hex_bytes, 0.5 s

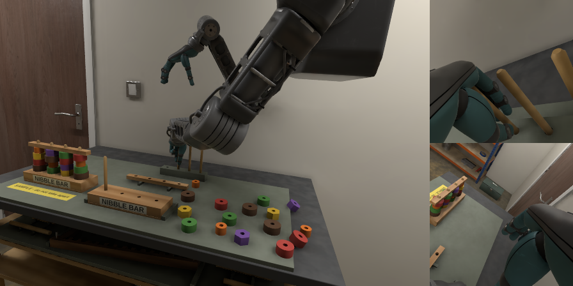R -143 -3 954, 0 100 0, -96 0 26, 96, tips 15 -12 123, 21 106 124, 4 106 125, -13 107 122. L -128 319 977, -6 97 22, 24 23 -94, 11, tips 15 -32 124, 24 -58 125, 7 -58 125, -10 -40 66. Base. Camera 400, 2 23 97, 100 -7 0

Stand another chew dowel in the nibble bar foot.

8008008008008008000008008008008008008008008008008008008007F87D9747800800800FFF8077D17F08018368018028187FA800800800800800800
